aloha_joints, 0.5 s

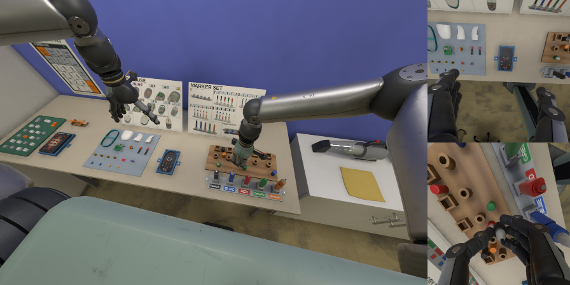R joints 100 12 -120 101 -61 4 17, 477 -40 107, 0 -1 -100, -94 34 0, 17, tips 0 -16 144, 23 11 145, 0 19 147, -23 10 145. L joints 147 60 -138 116 -82 24 -133, 447 379 329, 0 0 -100, 0 -100 0, 126, tips 0 76 145, 23 -74 147, 0 -74 147, -23 -74 147. Torso joints 813. Base. Camera 127 18 710, 57 12 -81, 21 -98 0
[2.558, 1.045, -2.409, 2.027, -1.440, 0.413, -2.330, 1.00, 0.000, 0.076, 0.145, 0.023, -0.074, 0.147, 0.000, -0.074, 0.147, -0.023, -0.074, 0.147, 1.742, 0.213, -2.090, 1.761, -1.073, 0.072, 0.298, 0.14, 0.000, -0.016, 0.144, 0.023, 0.011, 0.145, 0.000, 0.019, 0.147, -0.023, 0.010, 0.145, 0.813, 0.000, 0.000, 0.000]

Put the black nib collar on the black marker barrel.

[2.557, 1.044, -2.407, 2.031, -1.439, 0.413, -2.325, 1.00, 0.000, 0.076, 0.145, 0.023, -0.074, 0.147, 0.000, -0.074, 0.147, -0.023, -0.074, 0.147, 1.807, 0.022, -1.999, 1.787, -1.110, 0.136, 0.168, 0.02, 0.000, -0.009, 0.141, 0.023, 0.011, 0.145, 0.000, 0.007, 0.143, -0.023, 0.010, 0.145, 0.813, 0.000, 0.000, 0.000]
